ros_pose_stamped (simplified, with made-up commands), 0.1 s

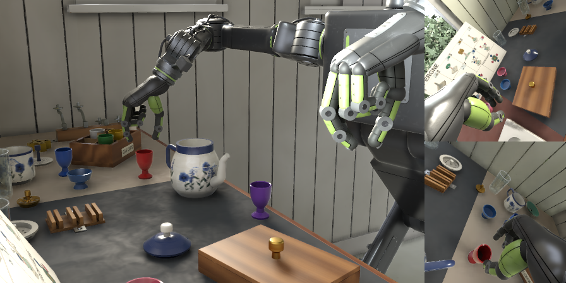R 445 -370 102, 0 0 -100, 92 -39 0, 27, tips 15 18 124, 15 76 126, 7 44 74, -10 40 66, -21 40 59. L 523 276 232, 0 0 -100, -76 65 0, 13, tips 15 -33 125, 24 -60 125, 6 -61 126, -10 -40 66, -21 -39 60. Base. Camera 982 597 363, -59 -77 -25, -79 61 -1
right_pose: {position: {x: 0.4448, y: -0.3703, z: 0.1022}, orientation: {x: 0.835, y: 0.550, z: -0.001, w: 0.002}}
right_gripper: {position: 0.0273}
right_thumb: {thumb_x: 0.0148, thumb_y: 0.0177, thumb_z: 0.1244}
right_index: {index_x: 0.0149, index_y: 0.0762, index_z: 0.1256}
right_middle: {middle_x: 0.0065, middle_y: 0.0438, middle_z: 0.0742}
right_ring: {ring_x: -0.0096, ring_y: 0.0402, ring_z: 0.0661}
right_little: {little_x: -0.0209, little_y: 0.0395, little_z: 0.0591}
left_pose: {position: {x: 0.5233, y: 0.2762, z: 0.2320}, orientation: {x: -0.417, y: 0.909, z: -0.001, w: 0.001}}
left_gripper: {position: 0.0129}
left_thumb: {thumb_x: 0.0150, thumb_y: -0.0326, thumb_z: 0.1246}
left_index: {index_x: 0.0240, index_y: -0.0604, index_z: 0.1253}
left_middle: {middle_x: 0.0059, middle_y: -0.0608, middle_z: 0.1256}
left_ring: {ring_x: -0.0096, ring_y: -0.0402, ring_z: 0.0659}
left_little: {little_x: -0.0209, little_y: -0.0390, little_z: 0.0595}
base: {forward: 0.0000, left: 0.0000, turn_left: 0.000}

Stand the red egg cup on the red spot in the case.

right_pose: {position: {x: 0.4439, y: -0.3703, z: 0.0907}, orientation: {x: 0.836, y: 0.548, z: -0.001, w: 0.002}}
right_gripper: {position: 0.0315}
right_thumb: {thumb_x: 0.0148, thumb_y: 0.0147, thumb_z: 0.1244}
right_index: {index_x: 0.0149, index_y: 0.0792, index_z: 0.1256}
right_middle: {middle_x: 0.0066, middle_y: 0.0438, middle_z: 0.0743}
right_ring: {ring_x: -0.0096, ring_y: 0.0402, ring_z: 0.0662}
right_little: {little_x: -0.0215, little_y: 0.0395, little_z: 0.0584}
left_pose: {position: {x: 0.5232, y: 0.2761, z: 0.2321}, orientation: {x: -0.417, y: 0.909, z: -0.002, w: 0.001}}
left_gripper: {position: 0.0130}
left_thumb: {thumb_x: 0.0152, thumb_y: -0.0324, thumb_z: 0.1245}
left_index: {index_x: 0.0242, index_y: -0.0608, index_z: 0.1254}
left_ring: {ring_x: -0.0096, ring_y: -0.0401, ring_z: 0.0658}
left_little: {little_x: -0.0206, little_y: -0.0390, little_z: 0.0597}
base: {forward: 0.0000, left: -0.0001, turn_left: 0.000}
